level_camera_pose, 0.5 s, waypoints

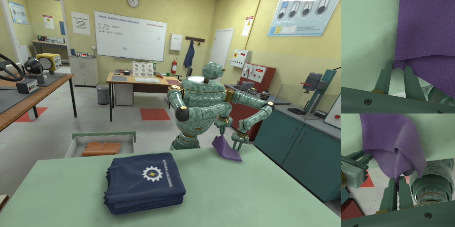R 441 529 937, 23 96 15, -93 26 -25, 6. L 592 665 947, -1 100 -4, -97 0 25, 23. Base. Camera 1459, 5 41 91, 99 -13 0
R610632484523596515407526475006 L648666487499600496403500525023 B500500500

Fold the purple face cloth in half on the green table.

R610632484523596515407526475007 L647667487500600496403501525013
